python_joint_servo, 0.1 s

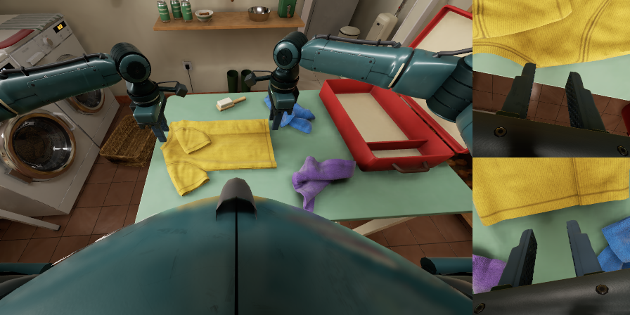R joints 88 27 -94 83 89 -84 -38, 521 -119 107, 0 0 -100, 100 6 0, 33. L joints 83 47 -89 100 84 -88 -34, 473 220 104, 1 1 -100, -100 -5 -1, 33. Torso joints 378. Base. Head 0 54. Camera 102 0 496, 58 0 -81, 0 -100 0
right.servo_j([1.541, 0.480, -1.648, 1.445, 1.555, -1.471, -0.661])
right.gripper.move(0.033)
left.servo_j([1.457, 0.824, -1.550, 1.742, 1.467, -1.528, -0.597])
left.gripper.move(0.033)
torso.move(0.378)
base.move(0.000, 0.000, 0.000)
head.move(0.001, 0.949)

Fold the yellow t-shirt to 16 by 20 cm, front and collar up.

right.servo_j([1.542, 0.555, -1.650, 1.624, 1.540, -1.473, -0.564])
right.gripper.move(0.036)
left.servo_j([1.458, 0.901, -1.565, 1.936, 1.472, -1.523, -0.479])
left.gripper.move(0.036)
torso.move(0.380)
head.move(0.004, 0.949)
